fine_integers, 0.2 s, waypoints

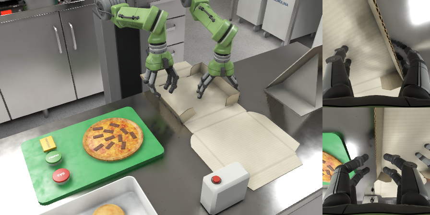R 560 -155 85, 17 0 -99, 1 100 0, 33, tips 19 -25 147, 18 25 147, -18 25 146, -18 -25 147. L 601 74 16, 1 1 -100, 47 88 1, 126, tips 18 74 146, 18 -73 147, -18 -74 147, -18 74 146. Base. Camera 1381 -633 780, -67 39 -63, 50 87 0
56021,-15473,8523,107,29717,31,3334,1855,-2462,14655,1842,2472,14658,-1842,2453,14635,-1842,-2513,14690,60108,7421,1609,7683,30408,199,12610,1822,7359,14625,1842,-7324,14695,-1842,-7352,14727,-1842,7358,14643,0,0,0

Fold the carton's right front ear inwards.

50557,-16714,8320,107,30294,11,3310,1855,-2452,14657,1842,2502,14601,-1842,2428,14634,-1842,-2498,14696,60013,7602,1065,7680,30415,599,11629,1822,7360,14624,1842,-6654,14871,-1842,-6853,14882,-1842,7205,14688,-11,0,-1
